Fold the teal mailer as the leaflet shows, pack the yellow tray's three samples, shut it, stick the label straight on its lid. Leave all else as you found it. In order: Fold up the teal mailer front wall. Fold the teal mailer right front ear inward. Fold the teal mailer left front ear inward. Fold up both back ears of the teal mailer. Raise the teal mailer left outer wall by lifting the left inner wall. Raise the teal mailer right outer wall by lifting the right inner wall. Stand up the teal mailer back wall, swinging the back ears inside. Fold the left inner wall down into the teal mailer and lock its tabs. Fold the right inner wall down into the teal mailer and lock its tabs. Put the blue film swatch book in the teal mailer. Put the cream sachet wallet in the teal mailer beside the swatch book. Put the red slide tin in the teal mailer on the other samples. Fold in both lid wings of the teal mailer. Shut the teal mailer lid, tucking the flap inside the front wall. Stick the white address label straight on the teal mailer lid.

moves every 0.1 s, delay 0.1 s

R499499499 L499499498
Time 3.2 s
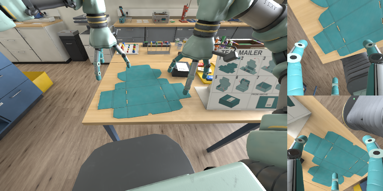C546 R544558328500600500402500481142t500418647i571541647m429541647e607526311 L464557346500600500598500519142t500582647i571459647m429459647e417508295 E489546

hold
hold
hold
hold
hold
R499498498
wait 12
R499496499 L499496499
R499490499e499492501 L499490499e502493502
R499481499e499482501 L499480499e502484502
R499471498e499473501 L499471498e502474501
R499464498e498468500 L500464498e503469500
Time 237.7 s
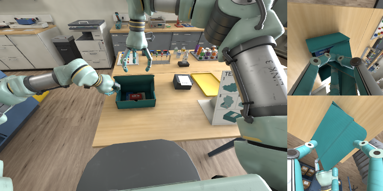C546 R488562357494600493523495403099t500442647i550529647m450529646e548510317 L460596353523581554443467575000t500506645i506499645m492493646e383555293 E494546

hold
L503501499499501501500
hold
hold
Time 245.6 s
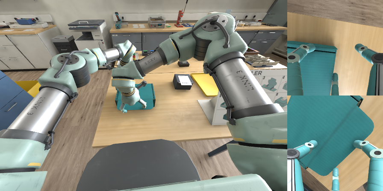C546 R487609335505594534520533408101t500442647i551530646m450531647e546522323 L463607381472596505437478575109t500563647i554469647m446469647e443545318 E494546

R500515502522502500500m499497500
R500513503522502501500 Li501499500
R500510504522502501500m500496500
R500508505521501501500
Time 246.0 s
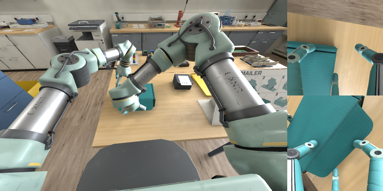C546 R487613336507583555519553417101t500442647i551528646m449531646e536522321 L463607381472596505437478575109t500563647i554469647m445469647e443545318 E494546

R499505504516501501500i498500501m500496500
Rm500495500 Lm500499499
R500501502
Ri497501501m500495500
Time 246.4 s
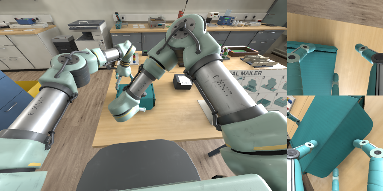C546 R487615337507575565518563425101t500442647i551528646m450531646e530523320 L463607381472596505437478574109t500563647i554469647m445470646e443545318 E494546

Lm501498500
Rm500494501 Li501498500m501497500
Ri497502501
L500500501499505499500
Rm501494500 L500500505497512498500i502498500m501497500
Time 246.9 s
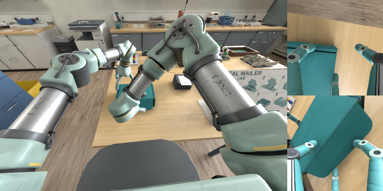C546 R487615337507575566518564425100t500442647i550528647m449530647e530523320 L463607381472596505437478574110t500563647i554469647m445470646e443545318 E494546

Ri498502500 L499500509495519497500m501496500
L499500511494522497500i501500500
Ri498503500 L498502509495520493500i499501500
L497505506498515489500
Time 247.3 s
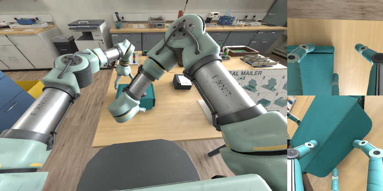C546 R487615337507575566518564425100t500442647i550528647m449529647e530523320 L463608384476597505451484586111t500563647i556468647m444469646e446546318 E494546

R500492503499500502500 L496508502501509483500m502496501
R499483505497500502500 L495510500503505479500m502495501
R499474507495500502500m502495500 L495510498503503477500
R500469508494500501500 L496511498503502476500
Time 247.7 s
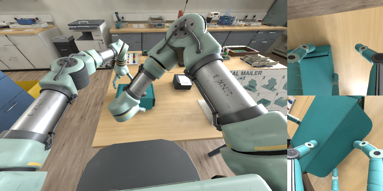C546 R487613338506577564518562424101t500442647i549531647m448531646e533521320 L463611386493600507457491590111t500563647i555468647m444470647e435549318 E494546

R500467509493500501500i500499500m503492500e525481497 L497508497503502481500m504494500
R501467510493500501500i500498500
R500467511494500502500i501497500m504490500 Lm504492499
R501468512494500502500 Lm504491499
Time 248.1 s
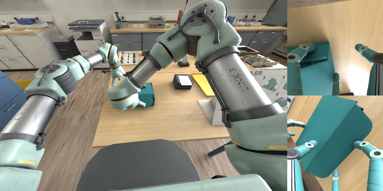C546 R487604340506581558519556419102t500442647i549531646m449532646e540514318 L462613386512599509456497590110t500563647i555468647m444472647e426553316 E494546

R501474510m503490501 Lm504490499
R501484507497500502500m503490501 Lm503489499
Ri500499501m503490501
Ri499500501m503490500 Lm502490499
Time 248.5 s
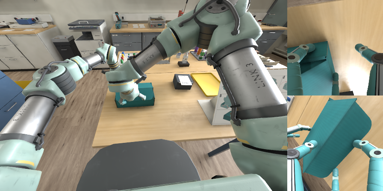C546 R486597342505584553519552417100t500442647i551528646m450530647e544512317 L462613386513599509457497590109t500563647i555468647m447470647e425553316 E494546

Lm501490499
hold
Ri498502500m501491500 Lm500490498
R501496504
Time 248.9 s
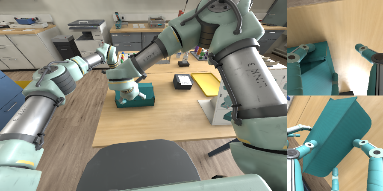C546 R486597342505585553519551416099t500442647i551527647m451529647e544512317 L462614386513599509457497590109t500563647i555468647m447469647e425553316 E494546

R500491511499500503500i498503500m501491500
R500488517497500505500 Lm500490499
R500491520491501506500
R501497519486503506500i498502500 Lm499491499
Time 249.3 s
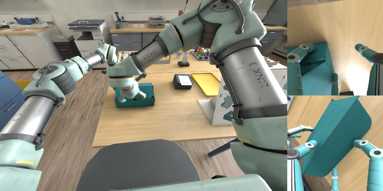C546 R486595345503586552519550416100t500442647i551529647m450527647e548512318 L462614386513599509457497590110t500563647i555468647m447467646e425553316 E494546

R501502518482505506500m501494500
R502505517479506506500m501495500 Lm499494500
R502506517478506506500i499499501m501496500 Lm499495500
R502506517478505505500i499498501m501497500 Lm499496500
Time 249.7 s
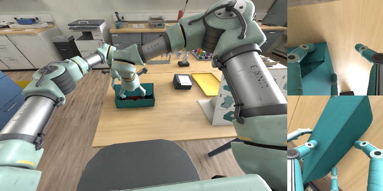C546 R486596350501594534512534407099t500442647i550531646m450526647e552518321 L462614386513599509457497590111t500563647i555468647m446465646e425553316 E494546

R501507519479504502500
R500506518482503501500i500497500m500496500 Lm500497499
R500505513m501496499 Lm500498499
R500502507493501501500t500503500
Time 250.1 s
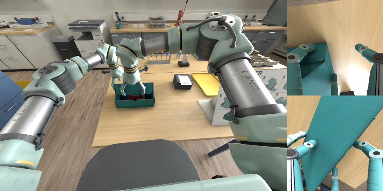C546 R486598355500599513508513401101t500440646i549530647m450528647e551524324 L462614386513599509457497590111t500563647i555468647m446466647e425553316 E494546

Lm499498500
Ri501498499m500497500
R501500499 Lm499499500
hold
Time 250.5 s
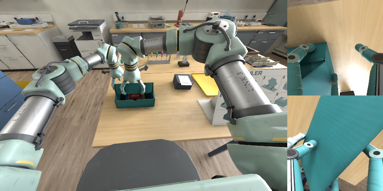C546 R486599356499599510507510401100t500441646i550529646m450528646e551525324 L462613386513599509457497590111t500563647i555468647m445467647e425553316 E494546

R501504498502501500500t500503501i500498500
R501508496505501500500 Lm500499500
R502512494508502500500
R502513493508502501500i500498500m499498500
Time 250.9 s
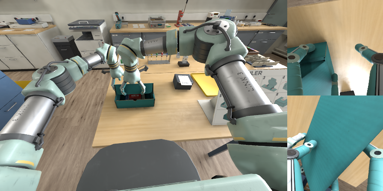C546 R486600356500599515507515401100t500442647i550529646m450528646e551525324 L462613386513599509458497591111t500563647i555468647m445467647e425553316 E494546

R502514493508502501500 Lm500500499
R502514493506501501500t500501501i502499501m497499501
R502512493t500491501i511504501m489503501
R502509493499501500500t500488500i512505500m488504500
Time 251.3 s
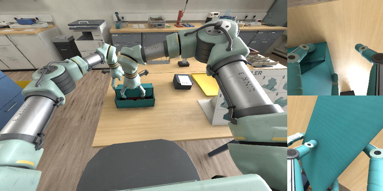C546 R486604354499597524506524403107t500438647i554530647m447531647e552525324 L462613386513599509458497591111t500563647i555468647m445468646e425553316 E494546

R501505493496501500500t500489500i511505499m489504499
R501502492495500500500t500493499i507503499m492502499 Lm500499501
R501502491495500500500i501502499 Lm500500501
R501501492495500500500t500501499i497500500m496500499
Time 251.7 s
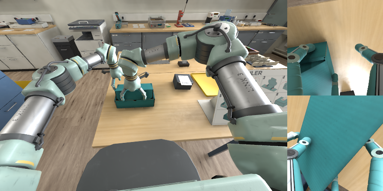C546 R486606352499598521505521402132t500425646i564535646m436535647e553526324 L462613386513599509458497591111t500563647i555468647m445468647e425553316 E494546

R501505492t500505500i499501500m498501499
R501510492t500513502i493497502m509497502
R501513492497500500500t500514502i492496502m511496502
R501514494496500499500t500513502
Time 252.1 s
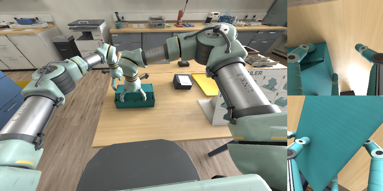C546 R486607350499598518505518402126t500427645i560535647m438534647e553528325 L462613386513599509458497591111t500563647i555468647m445468647e425553316 E494546

R501515496495500499500i494496502m508496502
R501513497495500499500t500510502i495496501m506496502
R501511497495500500500t500512502i494496501m507495502
R501510498t500514502i493495501m508495501
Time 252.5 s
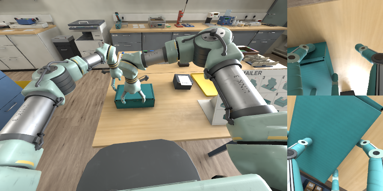C546 R486610350499599515505515401115t500430646i554532648m446533649e552530326 L462613386513599510458497591111t500563647i555468647m445468647e425553316 E494546

Rt500516501i492494500m509494500
Rt500514501i496496500m504496500
Rt500512501i499498499m501497499
Rt500510501i501499499m499498499
R501503498t500509501i503500499m497499499 L498496501t500494500i494504500m505503500
R501496497t500508501i503500500m496499500 L493490506t500488500i489506500m510506500
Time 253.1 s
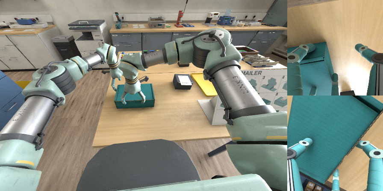C546 R486611350499599515505515401114t500431645i553533647m447533647e552531326 L462613386513599509458497591108t500562647i554469647m446469647e425553316 E494546

R504487496498500499500t500513502i497496501m503495501 L490479509i489506500m510506500
R509474495501501499500t500523502i483488501m517488501 L490463507t500493500i489506500m510506500
R518465495505502498500t500523500i478486499m522486499 L492454499500503499500i490506500m510506500
R530465497508502498500t500517498i480488497m521488497e523469489 L494457487500510499500t500496500i490506500m510506500
